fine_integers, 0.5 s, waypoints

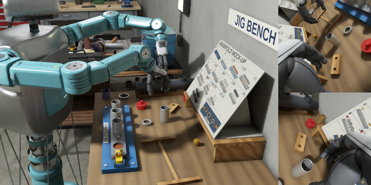R 582 78 174, 0 -1 -100, 64 77 0, 55, tips 15 12 125, 21 82 125, 4 82 126. L 546 355 181, 5 2 -100, -40 92 0, 70, tips 15 -4 125, 21 -90 125, 4 -90 126. Base. Camera 809 -1063 713, -24 87 -43, 97 26 -1
58160,7786,17443,10704,29464,-70,5468,1504,1222,12456,2147,8163,12540,357,8217,12570,54605,35481,18055,-6302,30242,97,7015,1525,-442,12456,2090,-8950,12542,377,-8963,12559,0,0,0

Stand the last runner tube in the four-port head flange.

60782,11800,11198,13033,28587,-9,5508,1510,1197,12455,2144,8182,12541,361,8237,12574,56113,41709,13410,-6030,30785,-25,6995,1541,-470,12450,2083,-8968,12537,381,-8983,12561,8,-1,0
